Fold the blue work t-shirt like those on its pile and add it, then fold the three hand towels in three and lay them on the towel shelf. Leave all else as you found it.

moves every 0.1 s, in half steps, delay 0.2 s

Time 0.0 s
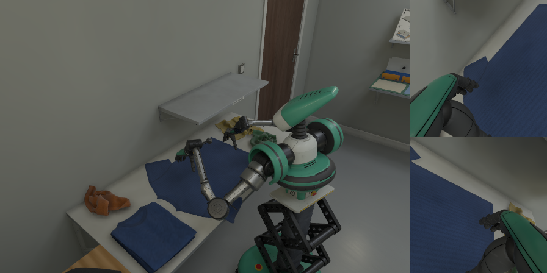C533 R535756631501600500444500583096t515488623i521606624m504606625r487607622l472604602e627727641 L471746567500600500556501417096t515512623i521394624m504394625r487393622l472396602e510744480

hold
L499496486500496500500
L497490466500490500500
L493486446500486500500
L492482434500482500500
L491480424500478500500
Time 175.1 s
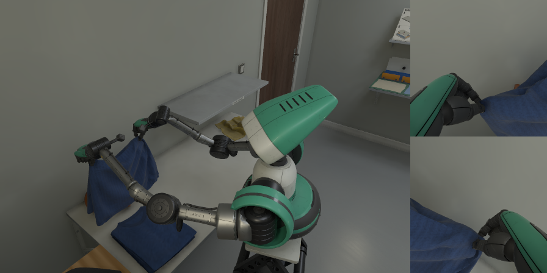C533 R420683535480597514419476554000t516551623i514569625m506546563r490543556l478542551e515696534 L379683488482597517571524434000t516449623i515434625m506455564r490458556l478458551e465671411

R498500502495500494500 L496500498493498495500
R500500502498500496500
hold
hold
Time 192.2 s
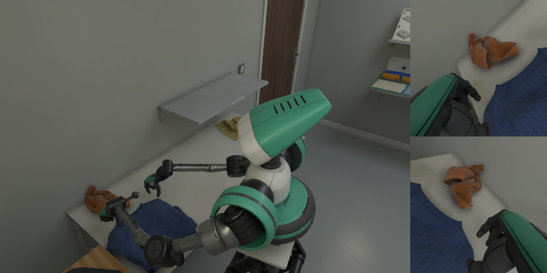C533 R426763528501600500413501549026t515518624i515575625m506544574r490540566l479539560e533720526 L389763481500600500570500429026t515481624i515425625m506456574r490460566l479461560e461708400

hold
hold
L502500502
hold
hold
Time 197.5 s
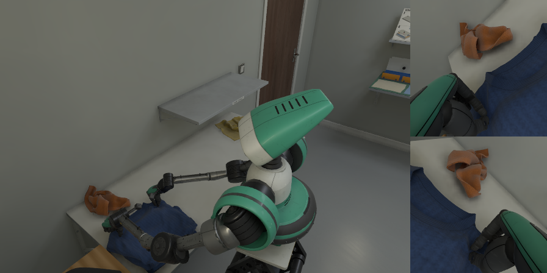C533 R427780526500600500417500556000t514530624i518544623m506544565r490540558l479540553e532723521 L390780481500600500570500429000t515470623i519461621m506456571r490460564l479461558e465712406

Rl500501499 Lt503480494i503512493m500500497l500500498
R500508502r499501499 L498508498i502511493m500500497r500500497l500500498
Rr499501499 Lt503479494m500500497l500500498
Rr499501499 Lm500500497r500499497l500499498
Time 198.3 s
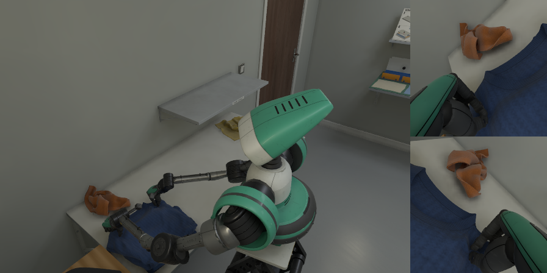C533 R427780526500600500417500556000t514531624i518544623m506545563r490543556l478542551e533723521 L391780481500600500570500429000t514469623i519461621m506456564r491459557l479459552e465712405

Lr499499499
R502508502 Lr500499499
Lr500498499
L498508496
hold
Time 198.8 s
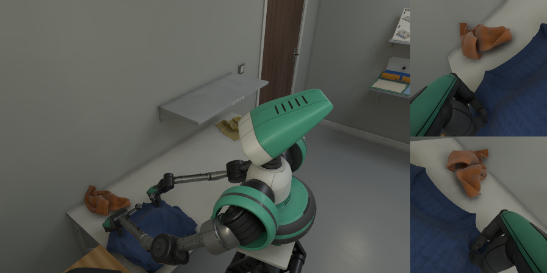C533 R428780526500600500417500556000t514531624i518544623m506545563r490543556l478542551e533723521 L391780481500600500570500429000t513468623i519461621m506455563r490458556l478458551e465712405

L498510496500502500500
hold
hold
hold
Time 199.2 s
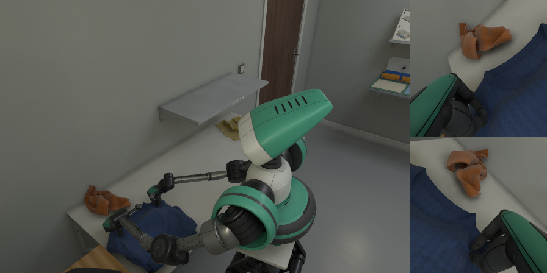C533 R428780526500600500417500556000t514531624i518544623m506545563r490543556l478542551e533723521 L391780481500600500569500428000t513468623i519461621m506455563r490457556l478458551e465712405

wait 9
R502498500 L499500494
R504490500 L501490494e494496480
R506480497 L501480494
R506470495 L504470496
R507464493e505496514 L508466495
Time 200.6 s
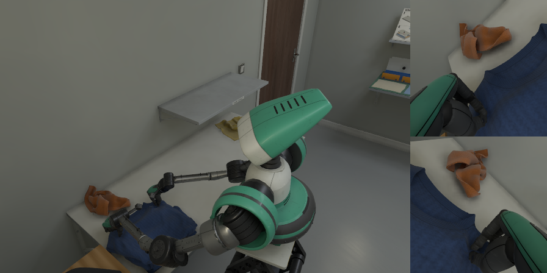C533 R428779526500600500417500556000t514531624i518544623m506545563r490543556l478542551e534723521 L391779480500600500569500428000t512467623i519460621m506455563r490457556l478458551e464712403

R506466495 L508466495
R506472497 L506472495t503495501i499492503m500501512r500503510l501503509
R504478498 L504478496
R502486498 L502488498t503494501i498491504
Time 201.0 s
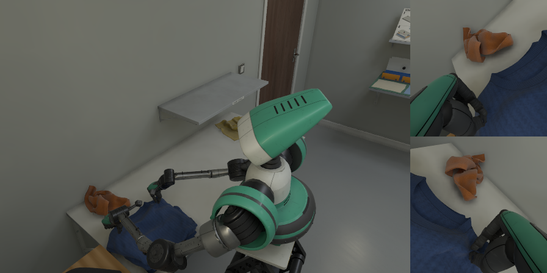C533 R429772525500600500417500556000t514531624i518544623m506545563r490543556l478542551e535723523 L392772479500600500569500428000t512467623i519460621m506455563r490457556l478458551e463711398

L500494500t502493500l500500502
L500498500t501493500
Lt501494499i500504499
Lm500500498r500500498l500499498
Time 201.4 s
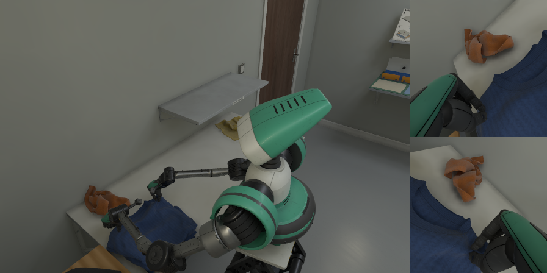C533 R430769525500600500417500556000t514531624i518544623m506545563r490543556l478542551e535723524 L392770479500600500569500428000t514462625i517450625m506456574r490460566l479461560e463711397

Li500503499m500500497
Lt501494498i501504499m500500497r500500497l500500498
L500498500t501496498i500502499
L500494502t501507500i499492501m500501500r500500501l501500500
L498492504498500498500t501519500i498478501m500500502r500500502l501500502
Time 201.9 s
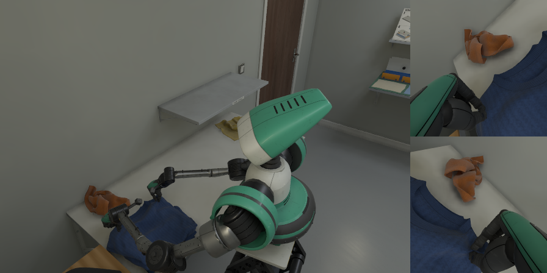C533 R430769525500600500417500556000t514531624i518544623m506545563r490543556l478542551e535723524 L392770479500600500569500428000t514460625i517449625m506456572r490460564l478460558e463711397

L499492506498500496500t501522500i498472501m500500503
L499494508496500496500i499476499r500500502
L499494508496500496500i500489498
L497496506496500496500i500497499
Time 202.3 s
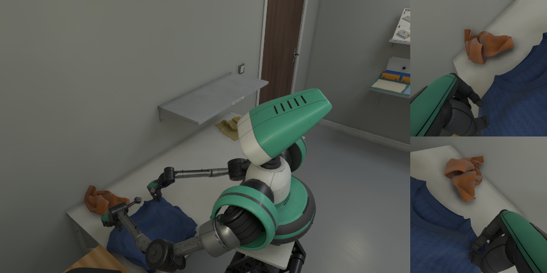C533 R430769525500600500417500556000t514531624i518544623m506545563r490543556l478542551e535723524 L392769479501600499569498428016t515476625i515433627m506456573r490460565l479461559e462710398

L497502506496500496500
L497508508496500496500t500501500
L495512508496500496500
L497518506496500496500
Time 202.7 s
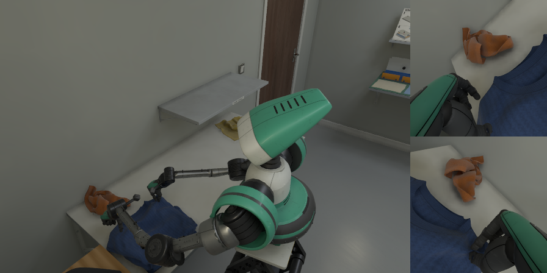C533 R430769525500600500417500556000t514531624i518544623m506545563r490543556l478542551e535723524 L392768481504600496569494428030t515484625i515422625m506456574r490460566l479461559e462708402

L496520502498500496500
L498518502
L500516500
L502518500498498500500
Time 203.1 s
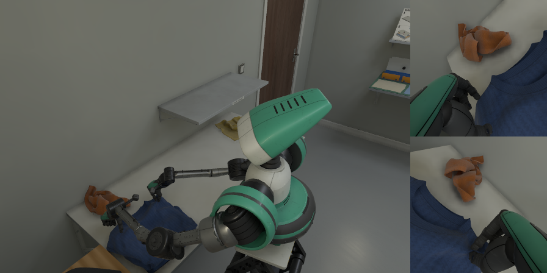C533 R430770525500600500417500556000t514531624i518544623m506545563r490543556l478542551e535723524 L391772482507599493569490428031t515485625i515422625m506456574r490460566l479461559e462707408

L500518498
L500516500500500500500
L500516502
L500516500
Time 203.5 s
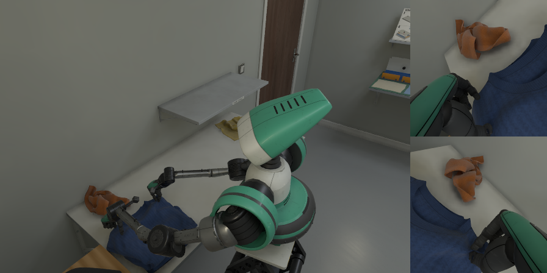C533 R430769525500600500417500556000t514531624i518544623m506545563r490543556l478542551e535723524 L391776482507599492570489429031t515485625i515422625m506456574r490460566l479461559e462707410

L500514500
L500512500
L502510500
L500508500
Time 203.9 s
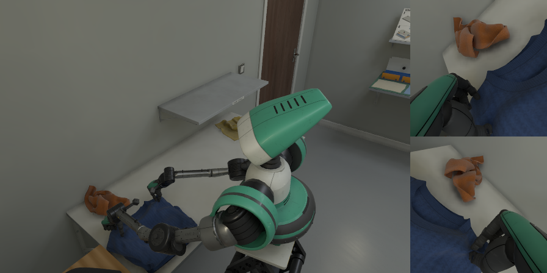C533 R430770525500600500417500556000t514531624i518544623m506545563r490543556l478542551e535723524 L391779482508599493569490429031t515485625i515422625m506456574r490460566l479461559e463708412

hold
hold
hold
Li500498500
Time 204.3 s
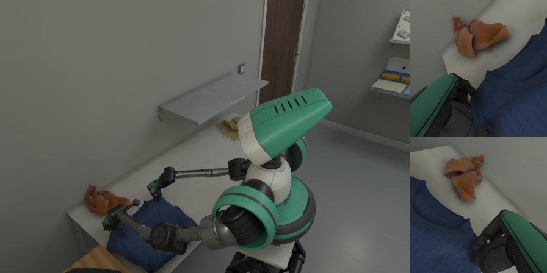C533 R430769525500600500417500556000t514531624i518544623m506545563r490543556l478542551e535723524 L391780482507600493569490429031t515485625i515423625m506456574r490460566l479461559e463707413

hold
Lt500496500i500502501
L502506496t500495500i500504501
L504506496t500494500i500505500
Lt500495500i500506500
Lt500495500i500507500
Lt500495500
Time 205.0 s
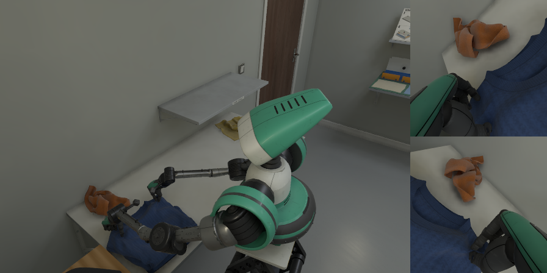C533 R430769525500600500417500556000t514531624i518544623m506545563r490543556l478542551e535723524 L391780482507600493569491429027t515482625i515424626m506456574r490460566l479461559e463708412

Lt500495499i501508499
Lt500494499i501509499
hold
Lt500496500i500506500
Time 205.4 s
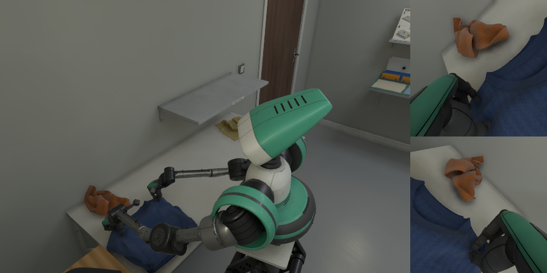C533 R430769525500600500417500556000t514531624i518544623m506545563r490543556l478542551e535723524 L391780482507600493569491429021t515478625i514428626m506456574r490460566l479461559e463708412

Lt500496500i500506500
Lt500495500i500506500
Lt500494500i501508500
Lt500494500i501508500
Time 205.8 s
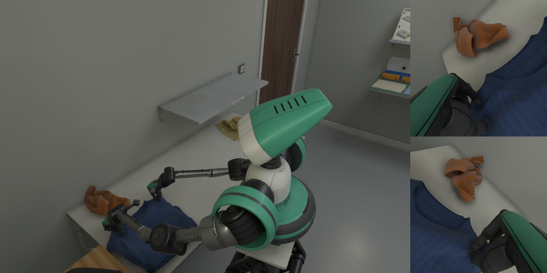C533 R430769525500600500417500556000t514531624i518544623m506545563r490543556l478542551e535723524 L391780482507600493569490429016t515476625i515433626m506456574r490460566l479461559e463708412

Lt500493499i501509499
Lt500493499i501510499
Lt500492499i501510499
Lt500498499i501510498
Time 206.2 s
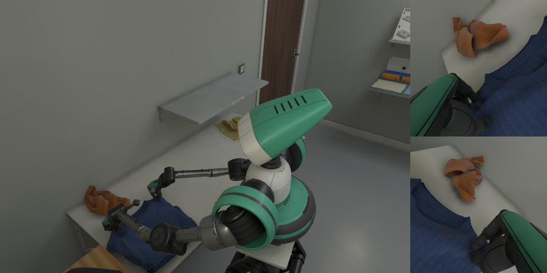C533 R430769525500600500417500556000t514531624i518544623m506545563r490543556l478542551e535723524 L391780482507600493569490429010t515473625i515439627m506456574r490460566l479461559e463708412

Lt501492498i502510497
Lt501484496i502515495m500500497r500500497l500500498
Lt502476493i503519492
Lt502475493i504519492m500500497r500500497l501500497
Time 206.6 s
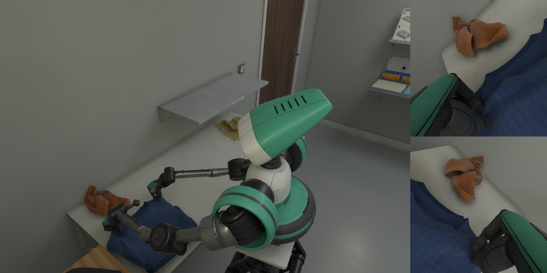C533 R430769525500600500417500556000t514531624i518544623m506545563r490543556l478542551e535723524 L391780482507599493569490429004t515471625i517449625m506456574r490460566l479461559e463708412

Lm500500497r500500497
Lt502476492i503519491m500500497l501499497
Li504520491m500500497r500500497
L502504498t502476492m500500497r500500497l500500498
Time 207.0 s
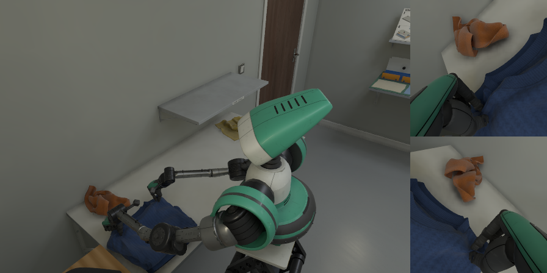C533 R430769525500600500417500556000t514531624i518544623m506545563r490543556l478542551e535723524 L391780482507599493569490429000t515468625i517451625m506456571r490460562l479461557e463708412

Lm500500497l500500498
L502506496m500500497r500499497l500500498
Lm500500497l500499498
L504506496
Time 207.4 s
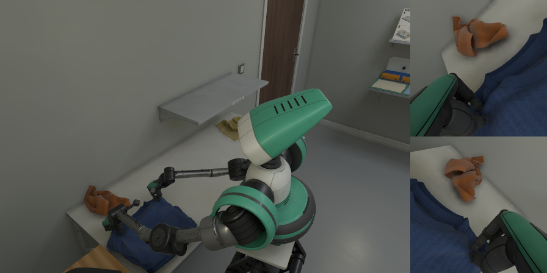C533 R430769525500600500417500556000t514531624i518544623m506545563r490543556l478542551e535723524 L391780482507599493569490429000t515467625i517450625m506456566r490460559l479460553e463708412

Lm500499498r499499499l500499499
Ll500499499
L504506496r500499499
Lr500498499
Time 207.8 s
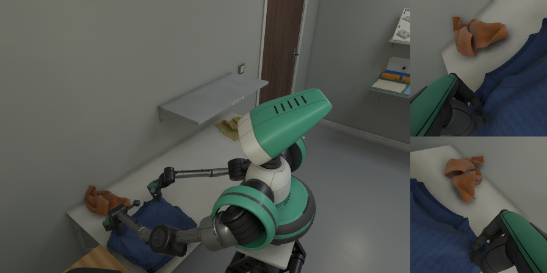C533 R430769525500600500417500556000t514531624i518544623m506545563r490543556l478542551e535723524 L392780482507599493569490429000t515467625i517450625m506456564r490459557l479459552e463708411

L503506494
hold
L503506494
hold
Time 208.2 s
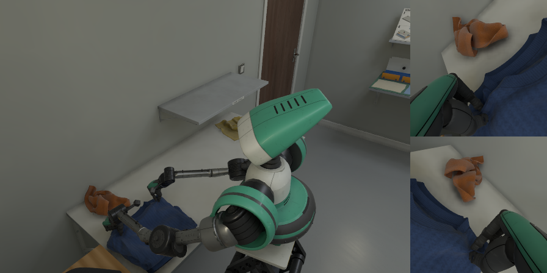C533 R430769525500600500417500556000t514531624i518544623m506545563r490543556l478542551e535723524 L392780481507600493569490429000t515467625i517450625m506455563r490457556l478458551e463709410

L503506494
hold
L504506496
hold
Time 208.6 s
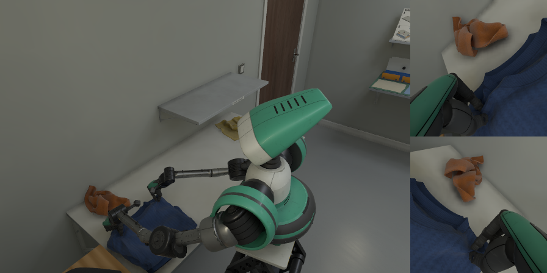C533 R430769525500600500417500556000t514531624i518544623m506545563r490543556l478542551e535723524 L392780481507600493569490429000t515467625i517450625m506455563r490457556l478458551e463709410

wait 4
R502496500 L503492494502500502500
R504494498500498502500 L507476491504500504500
R508492497502498504500 L509462489507500507500
R510488495502496504500 L511454489509500509500
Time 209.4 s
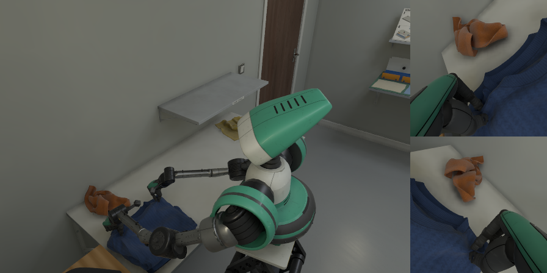C533 R430769525500600500417500556000t514531624i518544623m506545563r490543556l478542551e535723524 L392779481507600493569491429000t515467625i517450625m506455563r490457556l478458551e463710408

R510482495502496504500 L513446487511500509500
R511478493502496504500 L515442487511500509500
R515472491505498506500 L517438484511500509500
R521464484505500508500 L522436482509500509500e500492438
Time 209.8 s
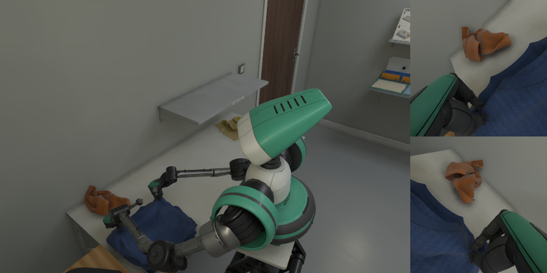C533 R431767524498600501416497553000t514531624i518544623m506545563r490543556l478542551e538724526 L394770479501600499570499428000t515466625i517450625m506455563r490457556l478458551e464712396

R526452478505500510500 L528434475509500507500
R532442473507500511500 L532432473509500507500
R536428471507500511500 L536432471511500509500
R539420468507500511500t503522493 L537430469511502509500
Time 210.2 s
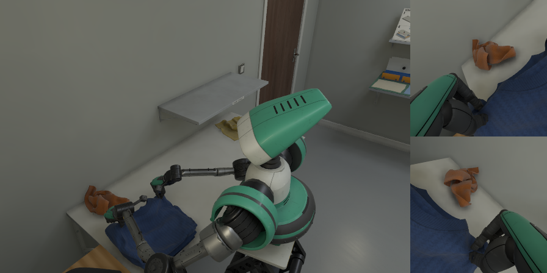C533 R435760521492600505415491553000t514531624i518544623m506545563r490543556l478542551e543726527 L398757475493600506570509429000t515466625i517450625m506455563r490457556l478458551e464711383

R537414469507500511500 L537428469511502509500
R536414471509500511500e505494512 L536426471509500509500
R530414475509500511500e497490512 L530424475511500509500
R524416480509500513500e493490509 L524422480511500509500
